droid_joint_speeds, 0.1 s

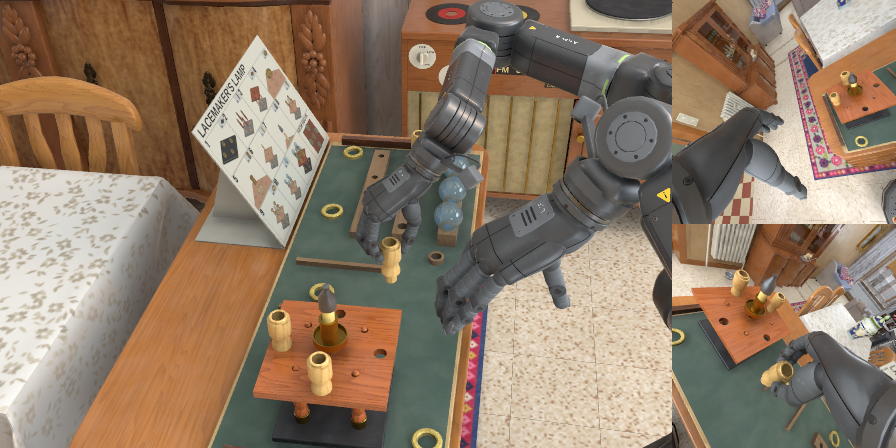R joints 99 46 -95 119 62 -69 65, 464 -120 209, 2 2 -100, 97 25 2, 25, tips 16 27 124, 23 68 125, 6 66 125, -10 43 56, -22 42 51. L joints 116 58 -67 116 90 -105 56, 380 245 432, 0 0 -100, -100 0 0, 96, tips 15 12 123, 21 -106 124, 4 -106 125, -13 -107 122, -28 -104 102. Torso joints 361. Base. Camera 545 818 994, 0 -79 -61, -100 4 -6

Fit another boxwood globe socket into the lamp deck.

[0.09, -0.68, -0.01, -0.45, 0.13, 0.06, -0.03, 0.89, 0.000, 0.000, 0.000, 0.000, 0.000, 0.000, 0.000, 0.000, 0.000, 0.000, 0.000, 0.000, 0.000, 0.000, 0.000, -0.05, 0.03, -0.02, 0.06, -0.02, 0.04, 0.02, 0.00, 0.000, 0.000, 0.000, 0.000, 0.000, 0.000, 0.000, 0.000, 0.000, 0.000, 0.000, 0.000, 0.000, 0.000, 0.000, 0.022, 0.000, 0.000, 0.00]
